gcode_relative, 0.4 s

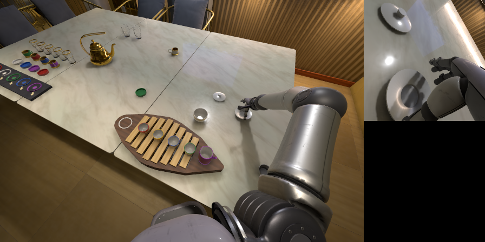R 529 -495 43, 1 0 -100, 92 -39 1, 81, tips 13 -21 99, 20 106 96, 4 104 102, -11 80 97. Base. Head -15 55. Camera 121 -21 674, 55 -15 -82, -26 -97 0

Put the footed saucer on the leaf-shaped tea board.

G91 G1 X1.0 Y-1.0 Z-24.5 A-0.4 B0.1 C-0.5 S80.6
M100 (ring) -0.1 5.0 1.2
